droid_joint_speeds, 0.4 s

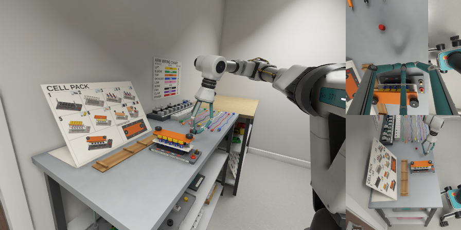R joints 131 74 -115 129 -87 84 99, 418 -265 72, 18 1 -98, -68 72 -12, 13, tips 0 -12 199, 12 7 199, -11 6 199. Torso joints 260. Base. Camera 278 393 325, 35 -90 -27, -93 -37 5

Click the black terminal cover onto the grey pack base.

[0.03, -0.54, 0.16, 0.21, 0.19, -0.07, 0.97, 1.00, 0.000, 0.000, 0.000, 0.000, 0.000, 0.000, 0.000, 0.000, 0.000, 0.003, 0.000, 0.000, 0.000]
